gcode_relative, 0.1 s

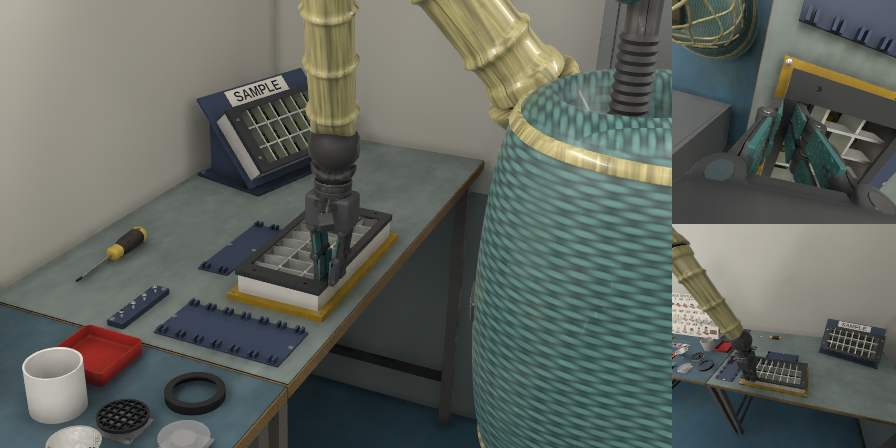R 456 -345 64, 2 -1 -100, 97 -22 2, 14. Base. Camera 185 1008 790, 17 -89 -42, -98 -20 2

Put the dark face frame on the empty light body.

G91 G1 X-0.4 Y0.2 Z-0.9 A0.2 B0.4 C0.0 S0.0
